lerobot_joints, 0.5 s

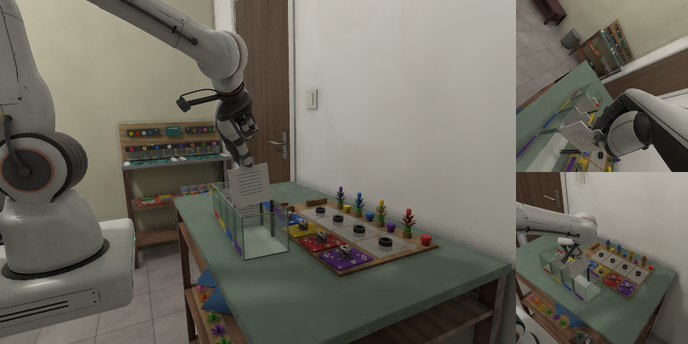R joints 6 -14 132 36 64 -149, 484 104 239, 41 3 -91, 4 100 5, 0, tips 21 56 177, 33 75 179, 9 76 178, -14 61 80, -31 59 73. Torso joints 515. Base. Camera 229 -618 353, 37 91 -19, 92 -38 -4
{"j1.pos": 6.4, "j2.pos": -13.6, "j3.pos": 131.6, "j4.pos": 35.8, "j5.pos": 64.4, "j6.pos": -148.7, "grip.pos": 0, "thumb_x.pos": 21.1, "thumb_y.pos": 56.2, "thumb_z.pos": 176.7, "index_x.pos": 33.3, "index_y.pos": 75.5, "index_z.pos": 178.6, "middle_x.pos": 9.0, "middle_y.pos": 76.0, "middle_z.pos": 177.7, "ring_x.pos": -14.0, "ring_y.pos": 61.1, "ring_z.pos": 79.6, "little_x.pos": -31.1, "little_y.pos": 59.3, "little_z.pos": 72.5, "t1.pos": 515.4, "forward.pos": 0.0, "left.pos": 0.0, "turn_left.pos": 0.0}

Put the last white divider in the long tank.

{"j1.pos": 6.3, "j2.pos": -10.3, "j3.pos": 130.0, "j4.pos": 35.4, "j5.pos": 64.8, "j6.pos": -148.2, "grip.pos": 0, "thumb_x.pos": 22.1, "thumb_y.pos": 67.2, "thumb_z.pos": 173.4, "index_x.pos": 32.7, "index_y.pos": 70.2, "index_z.pos": 176.8, "middle_x.pos": 8.5, "middle_y.pos": 70.2, "middle_z.pos": 174.9, "ring_x.pos": -14.2, "ring_y.pos": 61.5, "ring_z.pos": 79.2, "little_x.pos": -30.4, "little_y.pos": 58.8, "little_z.pos": 72.9, "t1.pos": 515.4, "forward.pos": 0.0, "left.pos": 0.0, "turn_left.pos": 0.0}
